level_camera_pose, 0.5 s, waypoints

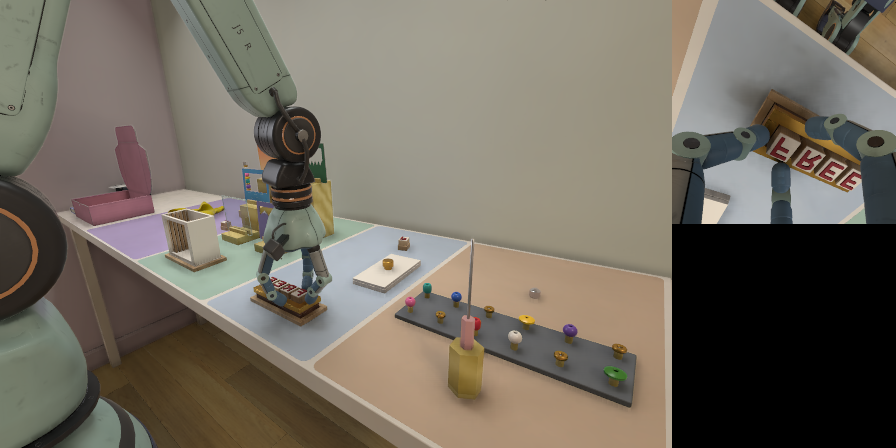R -75 264 503, -2 100 5, -76 -5 65, 39, tips 0 -23 143, 27 13 146, -27 12 147. Base. Camera 301, -2 29 96, 100 6 0
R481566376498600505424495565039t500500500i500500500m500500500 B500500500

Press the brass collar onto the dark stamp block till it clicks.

R482566376498600505424495565023t500510498i479491492m521491492
